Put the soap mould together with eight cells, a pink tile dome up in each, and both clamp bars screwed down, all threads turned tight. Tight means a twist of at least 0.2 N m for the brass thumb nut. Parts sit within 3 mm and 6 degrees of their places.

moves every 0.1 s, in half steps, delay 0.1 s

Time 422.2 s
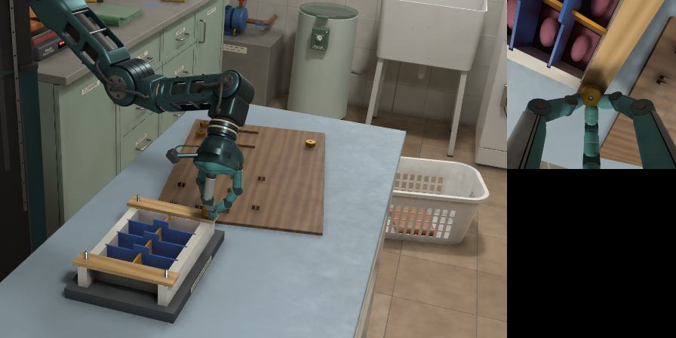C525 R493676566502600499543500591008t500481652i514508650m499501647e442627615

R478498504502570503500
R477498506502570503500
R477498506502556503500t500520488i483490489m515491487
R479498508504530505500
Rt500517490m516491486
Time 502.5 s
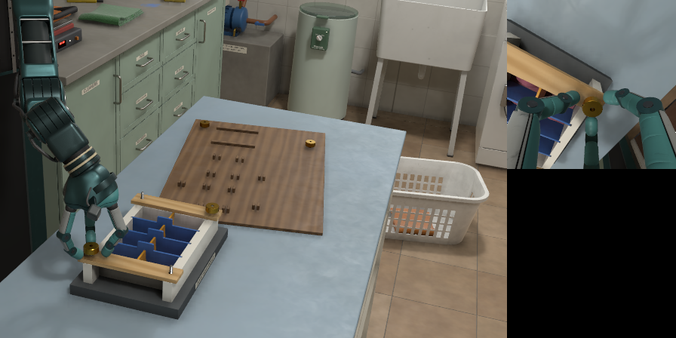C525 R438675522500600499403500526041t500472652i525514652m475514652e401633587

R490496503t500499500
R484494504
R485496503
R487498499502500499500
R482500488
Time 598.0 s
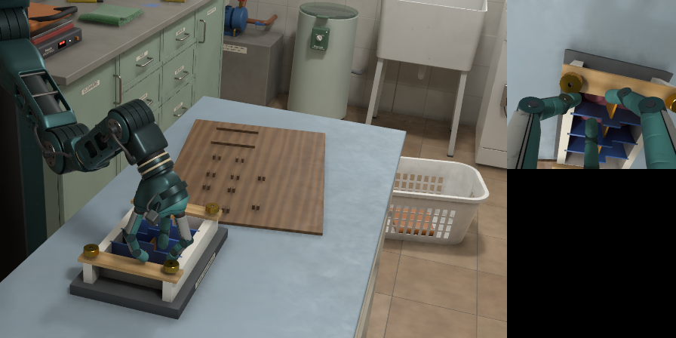C525 R471674520500600501416499554039t500477650i526515652m474515652e419649572

R507502449t500490503
R477502451t500491502
R455502473t500497501
R449498505
R455498528t500502500
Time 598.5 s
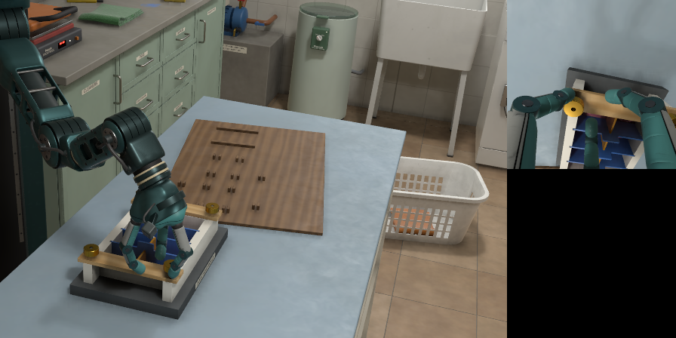C525 R466675512500600500416500554048t500463654i526515652m474515652e416648568

R474500543t500505499
R497502546t500506498
R524502537t500505498
R540500519t500502499
R547500495
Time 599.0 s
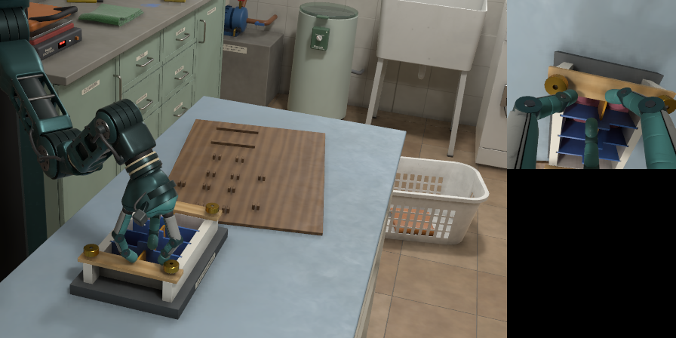C525 R466675521500600500416500555043t500471652i526515652m474515652e415654572

R542500472t500499501
R526500457t500495502
R504502450t500492503
R477502454
R457500474t500498500
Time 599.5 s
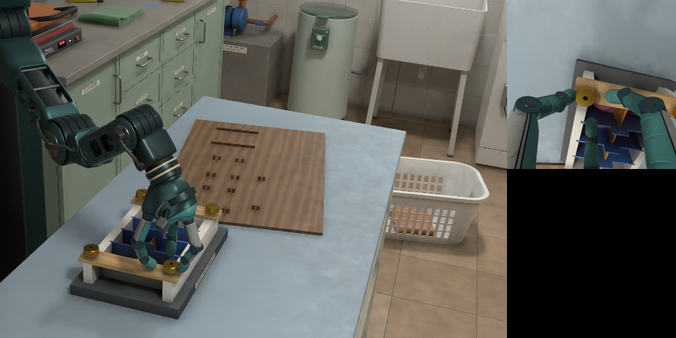C525 R472675513499600500416499554046t500467653i526515652m474515652e419645568

R450498503
R454500527t500503499
R473500542t500505499
R497502546t500507499
R524502537
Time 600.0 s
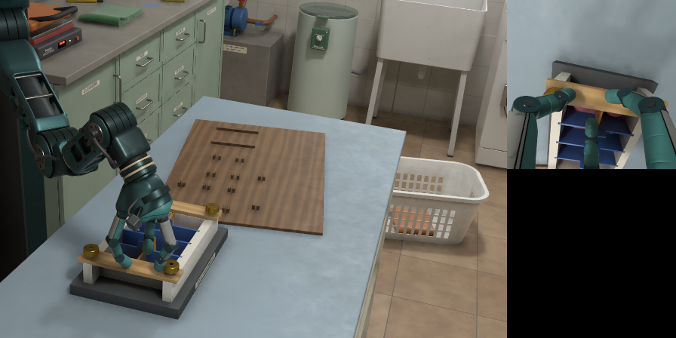C525 R463675518500600500416500555045t500469653i526515652m474515652e414654571

R538500518
R547500495t500499500
R542500475
R527500458t500494501
R505500448t500492502
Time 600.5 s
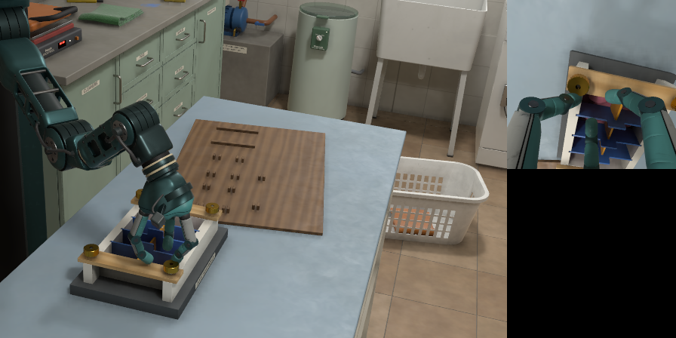C525 R472675519500600501416499554041t500475651i526515652m474515652e419649572

R476500453t500493502
R455500473
R449500505
R455500528t500503499
R474500543t500504499
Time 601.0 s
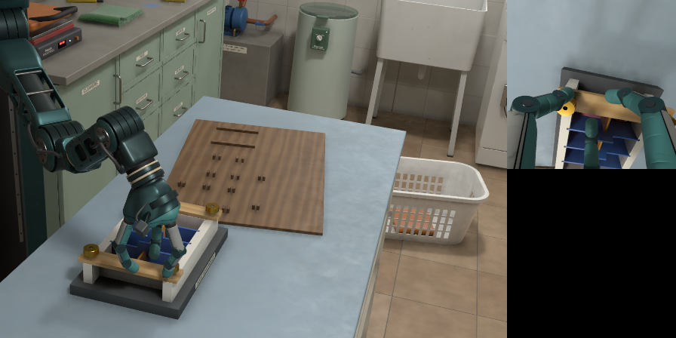C525 R465675513500600500416500555048t500464654i526515652m474515652e416648568

R497500546t500506498
R524502537t500504499
R540502516
R547500495
R544500474t500498501
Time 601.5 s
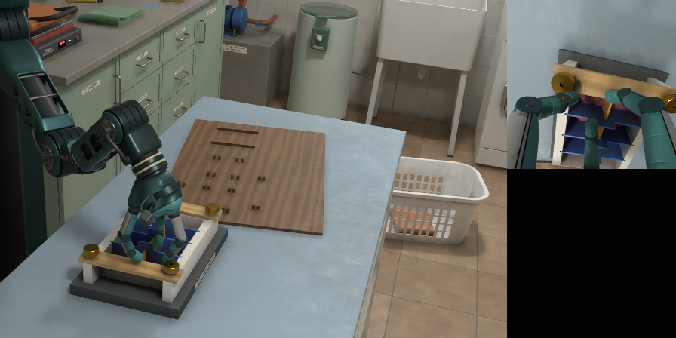C525 R469675521500600500416499554041t500475651i526515652m474515652e418652572

R528500456t500494502
R514500449t500491503
R499500461t500493502
Rt500497501
Rt500501500
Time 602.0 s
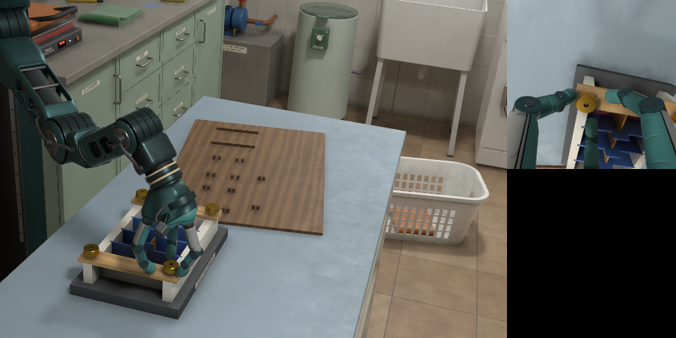C525 R473675513499600501416499554046t500468653i526515652m474515652e420644569

hold
hold
R501502498t500501499
R502502497
hold
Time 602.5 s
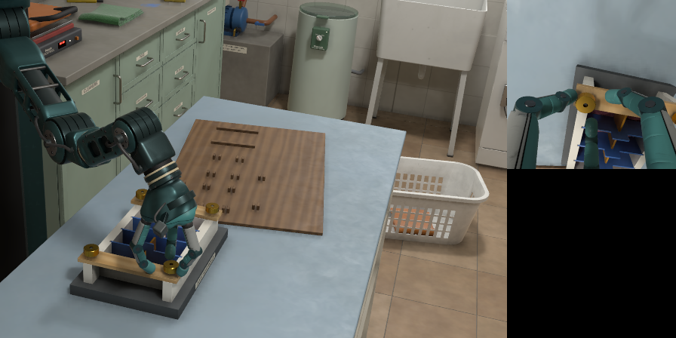C525 R473675513500600500416500554045t500469653i526515652m474515652e419644569

hold
hold
hold
R497500501
R493498500
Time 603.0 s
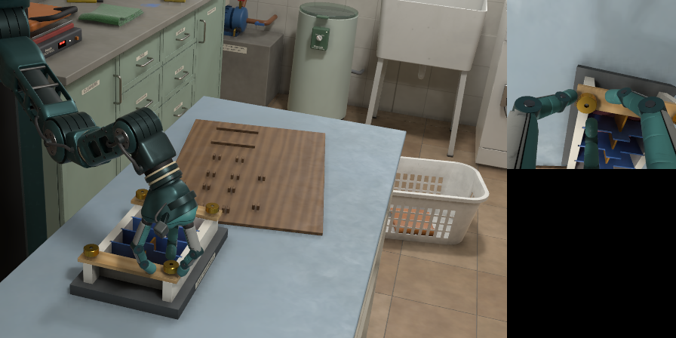C525 R474675513500600500416500554044t500469652i526515652m474515652e420644569

R479498496
R465500491
R453502503t500502500
R452502521
R467500540t500507499
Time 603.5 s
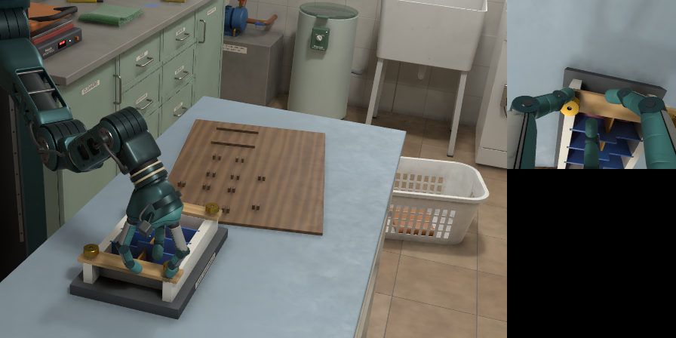C525 R465675513500600500416500555047t500465653i526515652m474515652e415650569

R490500548
R519500541t500504499
R536502521t500499500
R544502498
R543500478
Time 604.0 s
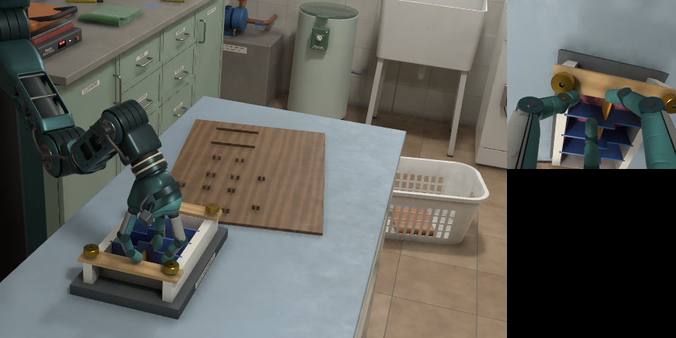C525 R468675521500600500416500554042t500473652i526515652m474515652e416653572

R531498460t500494501
R511500450t500492502
R483502453t500493502
R460502469t500497501
R451500499
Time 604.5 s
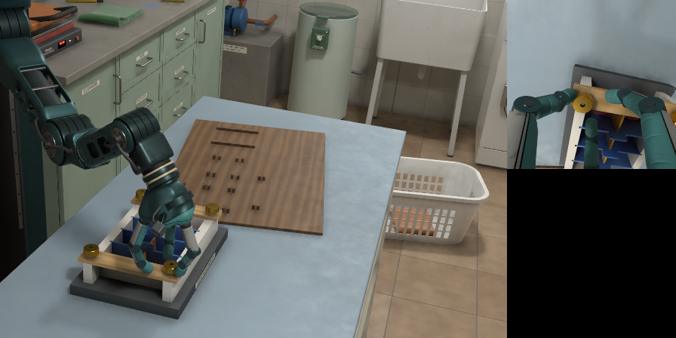C525 R470675512500600500416499554047t500466653i526515652m474515652e418645568

R453498524t500501500
R469500540t500504499
R491500547t500506499
R519500541t500505499
R540500526t500503499
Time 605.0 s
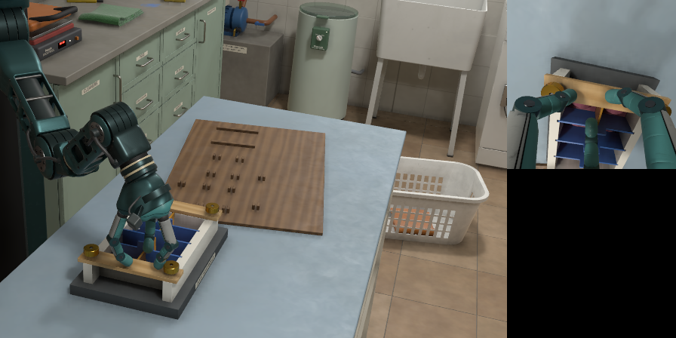C525 R463675519500600500416500555045t500469653i526515652m474515652e414654571

R546500499t500501500
R546502477
R529500459t500496501
R511500450t500493502
R482500455t500494501
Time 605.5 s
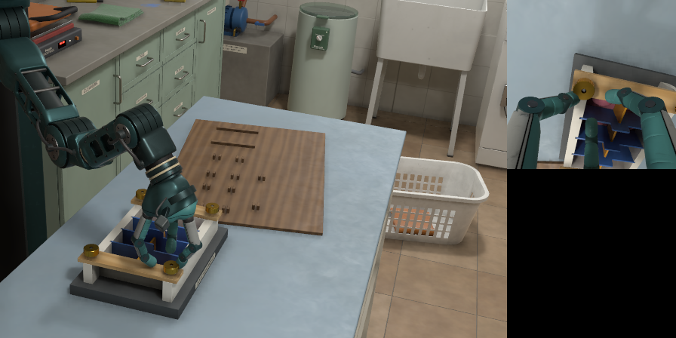C525 R474675516499600501416499554044t500470652i526515652m474515652e420645570

R460500469t500497500
R451500499t500499500
R451500523t500502500
R469500540t500504499
R493500548t500507499
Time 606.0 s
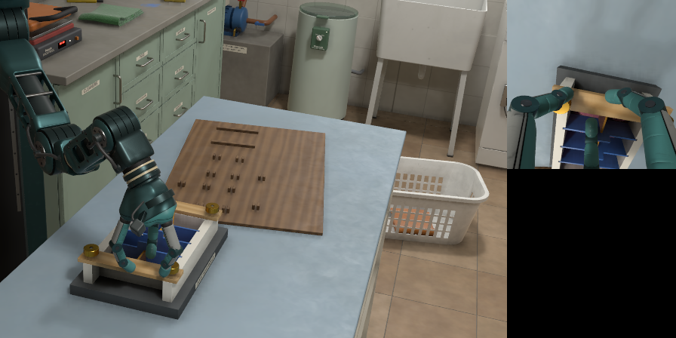C525 R463675515500600500416500555047t500466653i526515652m474515652e414652570

R518500545t500506499
R539500532
R546500506t500501500
R546500480t500499500
R527500458
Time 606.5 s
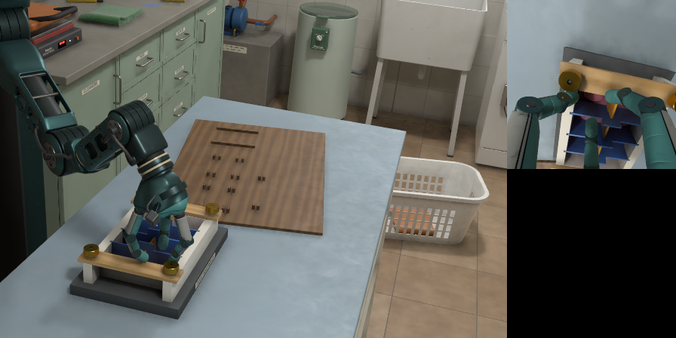C525 R472676520499600500416499554043t500471652i526515652m474515652e419650572

R507500449
R477498451t500498500
R454500465
R443500492
R446500520
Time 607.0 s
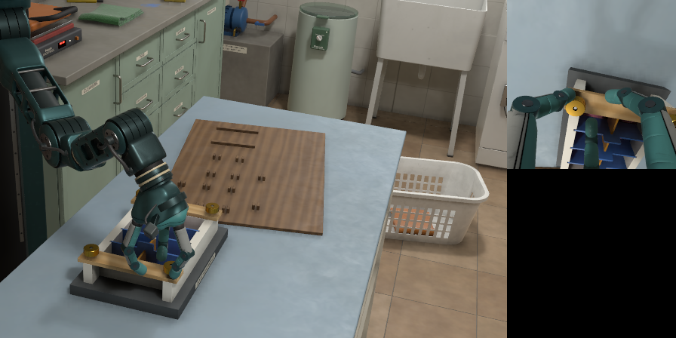C525 R466676511500600500416500554045t500468652i526515652m474515652e416648568

R469500544t500502500
R495502552
R521502545
R539500528
R548500503
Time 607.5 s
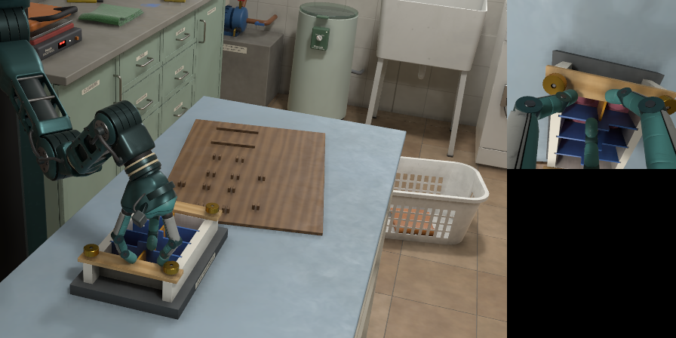C525 R466676522500600500416500554044t500470652i526515652m474515652e416655573

R548500478
R529498459
R507498449
R478500450
R455500463t500499500
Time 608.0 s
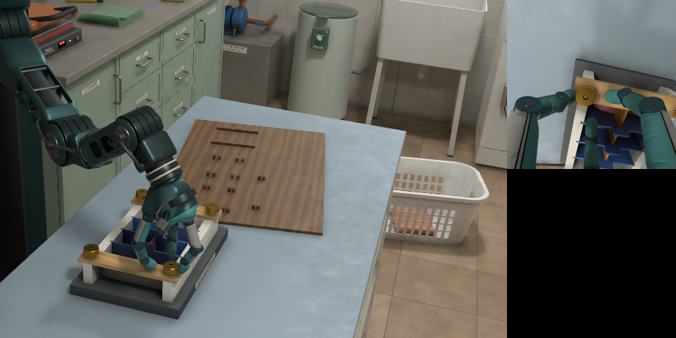C525 R472675513499600500416499554046t500467653i526515652m474515652e419645569

R442500493t500502499
R447500523t500503499
R469500544
R493500551
R522502543
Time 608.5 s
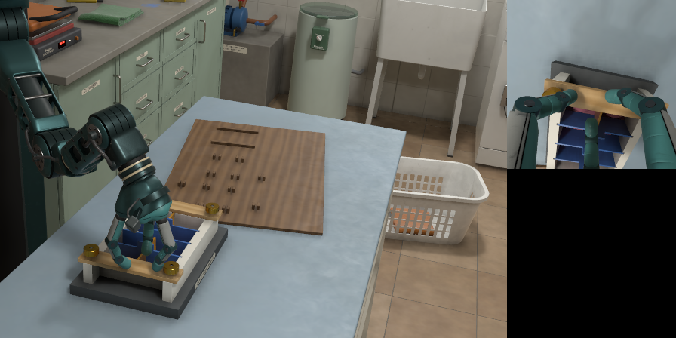C525 R462675517500600500416500554044t500469652i526515652m474515652e414653570

R541502529
R548500503
R547498483
R529498481
R511500490t500498501
